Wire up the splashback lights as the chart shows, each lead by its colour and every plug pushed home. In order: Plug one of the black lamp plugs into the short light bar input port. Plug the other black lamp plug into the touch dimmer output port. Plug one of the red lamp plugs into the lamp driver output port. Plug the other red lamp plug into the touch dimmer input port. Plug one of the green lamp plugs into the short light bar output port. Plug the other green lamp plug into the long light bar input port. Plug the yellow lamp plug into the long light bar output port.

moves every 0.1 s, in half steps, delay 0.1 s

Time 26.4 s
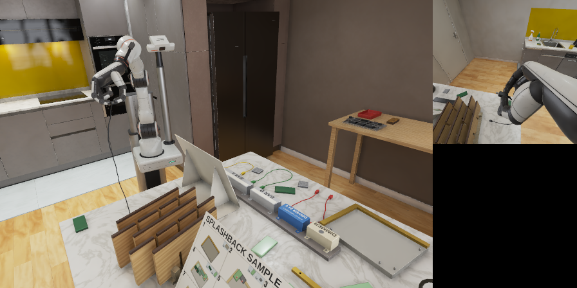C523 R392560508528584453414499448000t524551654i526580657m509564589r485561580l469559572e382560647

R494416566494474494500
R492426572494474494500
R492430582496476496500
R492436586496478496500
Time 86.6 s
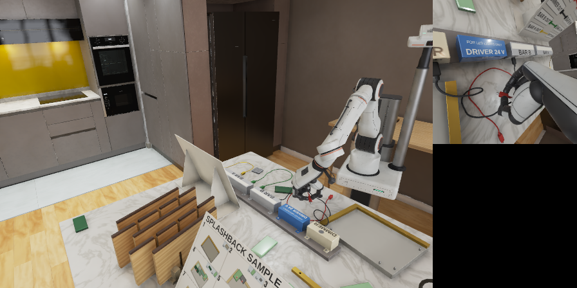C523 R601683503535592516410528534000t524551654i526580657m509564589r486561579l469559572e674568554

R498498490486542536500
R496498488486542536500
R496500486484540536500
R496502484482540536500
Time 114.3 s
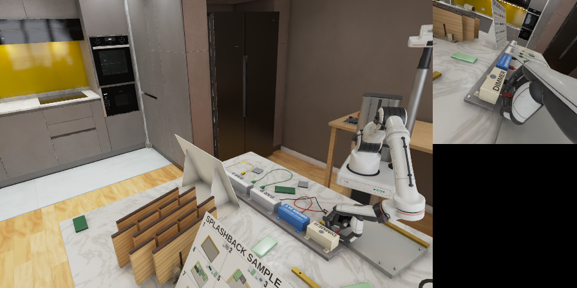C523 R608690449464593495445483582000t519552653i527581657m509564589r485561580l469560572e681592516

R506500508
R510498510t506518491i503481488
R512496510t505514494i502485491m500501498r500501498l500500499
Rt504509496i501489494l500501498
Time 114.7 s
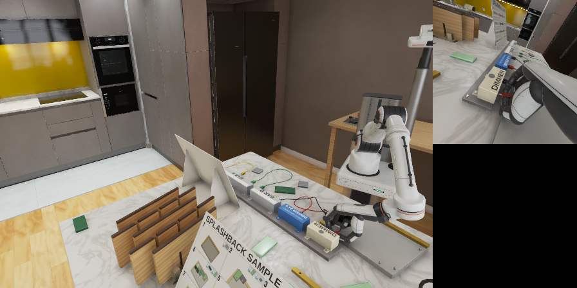C523 R609690450464593495445483582000t521552653i527580657m509564589r485561580l469560572e682591517

Rt504507497i501491495l500500499
R500500504t504508497
Rm500499501r500500501l501499501
hold
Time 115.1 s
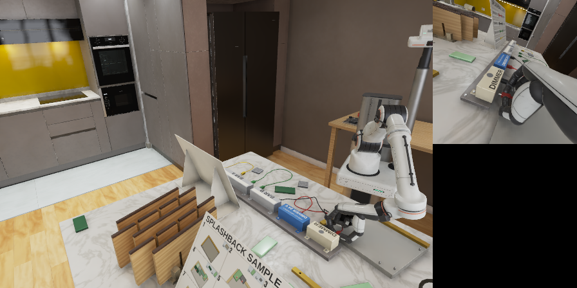C523 R610690450464593495445483582000t521551653i526580657m509565587r486562578l468560571e682590518

hold
R498498502496502504500
R498498500492504506500
R496500500488506508500
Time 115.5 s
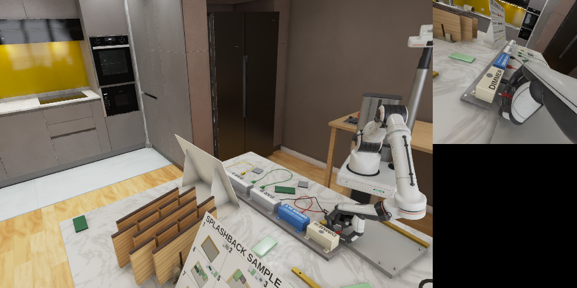C523 R610690450463593494446484583000t521551653i526580657m509564588r486562579l468559571e682590518

R496500500490506508500
R496500502494502504500
R498498502
R496496502
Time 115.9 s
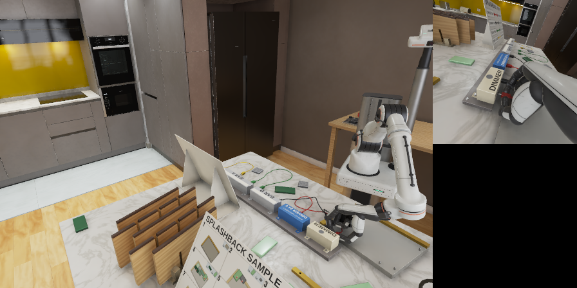C523 R609690450459590489449487585000t521551653i526580657m509564588r486562579l468559571e683590518

R496498500t502509496m500500501l501500501
R496498500
R496498498
R494498498
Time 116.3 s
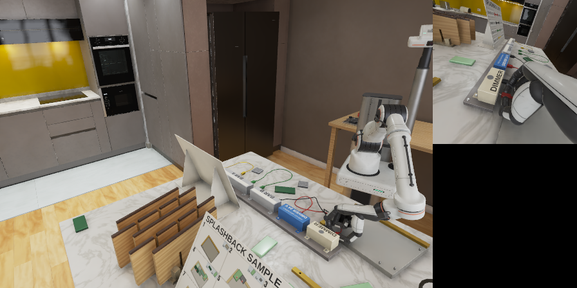C523 R608690449459590489449487585000t521551653i526580657m509564589r486562579l469559572e682590518

hold
R496498498500502500500t502510496i502490494
R494498498t503512495i503488494
R496498498500502500500t503514494i503485492
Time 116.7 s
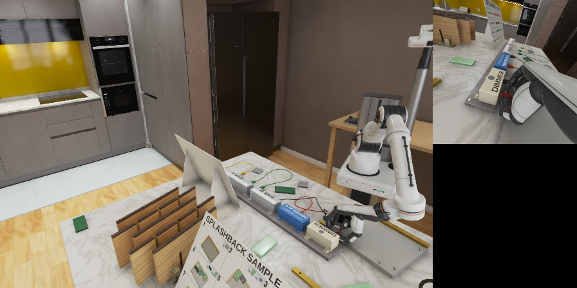C523 R608690449459591490450487585000t520551653i526580656m509564589r486562579l469559572e682591517

Rt504516493i503483491
Rt505518491i503481489
Rt505520491i504479488
hold
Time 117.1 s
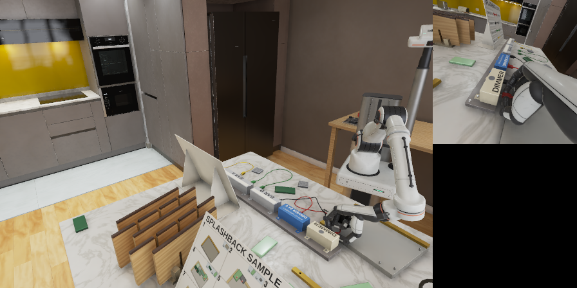C523 R608690448459590490450487586000t520552653i526580656m509564589r486562579l469559572e682591517

R496498500
R496498498500502500500t505519490
R494500498
R494498496498502500500
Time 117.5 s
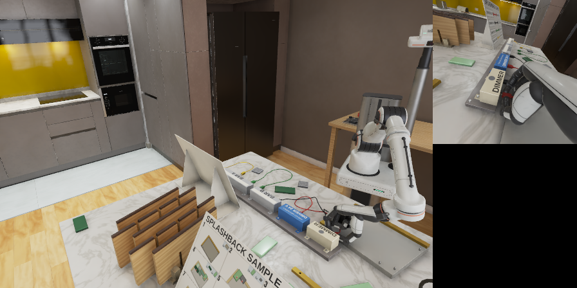C523 R607690448458590491451487586000t519552653i526580656m509564589r486562579l469559572e682592517

R494498496
R494498496500502500500
R494498496
R492498496
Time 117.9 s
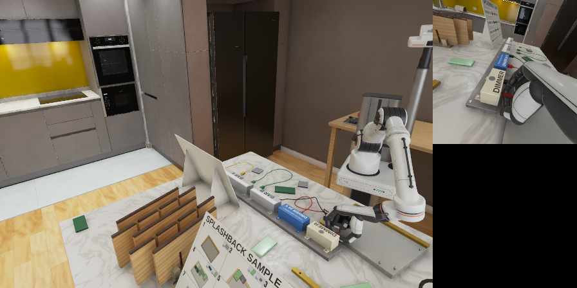C523 R607690448458590491453487587000t519552652i526580656m509564589r486562579l469559572e681592516

R492498496
R492498494
R490498494
R490498494
R490498494
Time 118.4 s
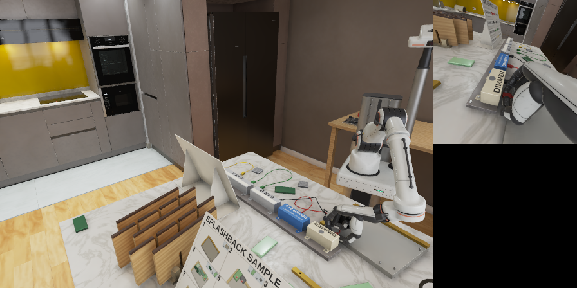C523 R607690448458590491453487587000t518553652i526580656m509564589r486562579l469559572e681593516

R488498492
hold
R486498492t509519491
hold
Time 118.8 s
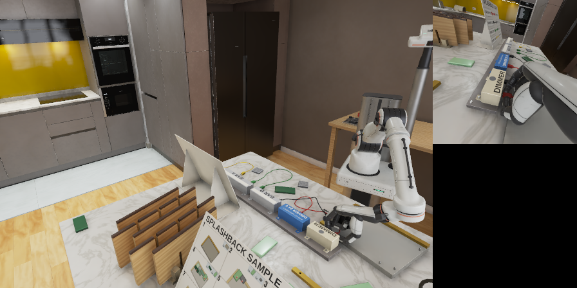C523 R607690448458590491453487587000t518553652i526580656m509564589r486562579l469559572e681593516

R486498490
hold
R486498492
hold
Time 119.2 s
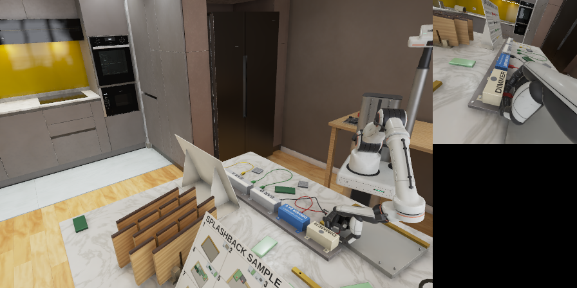C523 R606690447458590491453487587000t519553652i526580656m509564589r486562579l469559572e681594515

hold
R494500498t504510496i502489494
R500498502500500500500t500500501i500499500
Rt500499500i500501500
R500500504t500498500i500501500
R504500508500496498500t500498499i500502499
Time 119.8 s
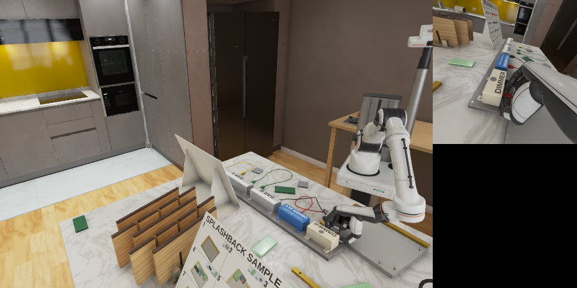C523 R606689447458590491453487587000t519551653i526581657m509564589r486562579l469559572e681593516

R510500514498494498500t500498500
R516498518496492498500t502495501i499506500m500499506r500497504l501498504
R516498520498492498500t505495502i499504501m500499508r500498504
R514498518498492498500i499505501m500500508r500497509l501497508
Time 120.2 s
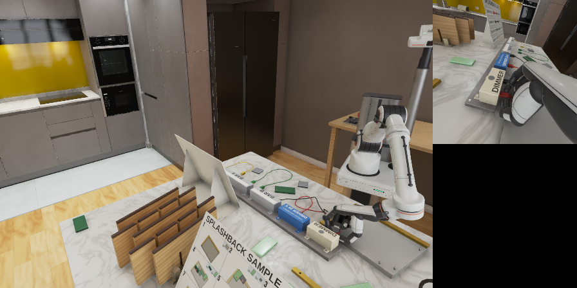C523 R608690449459591488450489586005t519548653i526584656m509563590r486561580l469559573e682589518

R512500516498492498500t503500501m500500505r500499506l500499505
R508498512m500500503l500499504
Ri500499500m500500503r500500503l501500502
Rm500500503r500500503l501500502
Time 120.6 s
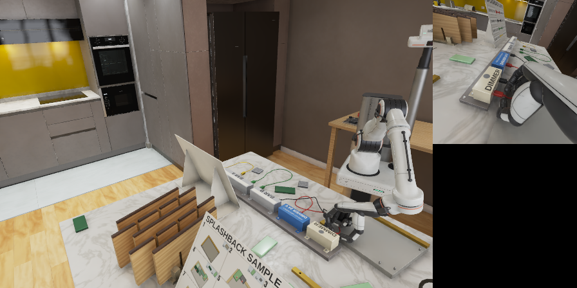C523 R611690452461591485445490583009t524545655i525589657m509563599r486558588l469556580e684585522

Rm500500503r500500503l501500502
Rm500500503r500500503l500500503
Rm500500503r500499502
Rt500502500i500497500m500499503r500499502
Rt501505500i501495500
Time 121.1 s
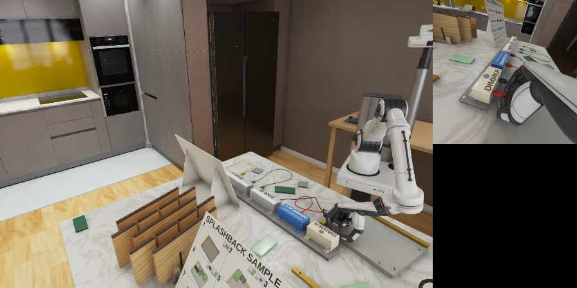C523 R611690452461591485445490583009t524545655i525588657m509562603r486558593l469556584e684585522

Ri501495500l501500500
Rt500504500i501494500
Rt500498500i501495500
Ri501495500
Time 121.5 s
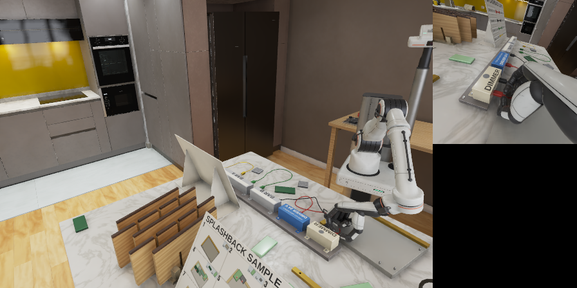C523 R611690452461591485445490583001t525550655i526583657m509561605r486557594l470556585e684585522

Ri500495500
Ri500495500
Rt500507498i500495497m500500499r500500499l500500499
Rt501515494i502489493m500500496r500500496l500500496
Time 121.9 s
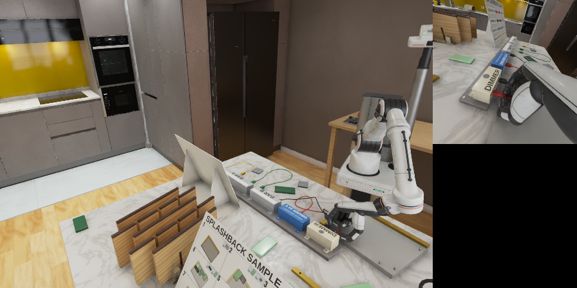C523 R611690452461591485445490583000t525547655i526577657m509561605r486557594l470556585e684585522

Rt502519492i503485491m500500495l501500496
Rt501513495i502490494m500500495r500500496l501501496
Rt501511495i501491495m500500495r500500496l501501496
Ri501491495m500500496r500500496
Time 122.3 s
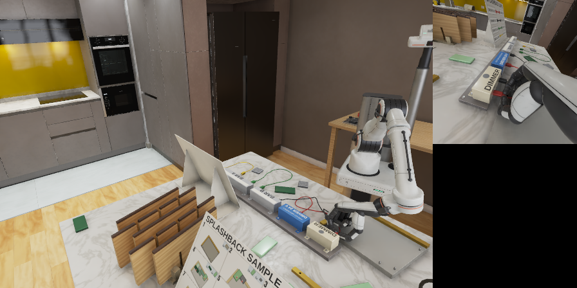C523 R611690452461591485445490583000t524551654i527575656m509561601r486557590l470556581e684585522

Rt502511495m500500496r500501496l500501497
R498498500498502500500m500500496r500501496l500501497
R498498498498504500500m500500496r500501496l500501497
R496498498500504502500t502514494i502488494m500500496r499501496l500501497
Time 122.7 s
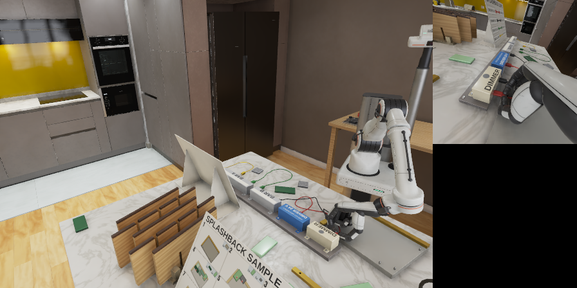C523 R611690452461591485446490583000t524552655i527575656m510562595r486558585l470558576e684585522

R496498496500504502500t503516492i503486492m500501497l500501497
R494498496500504500500t503518491i503484491r499502498l500501498
R492498496t503520489i504482489m500502498
R492498496498502500500t504522488i504480488r500502499
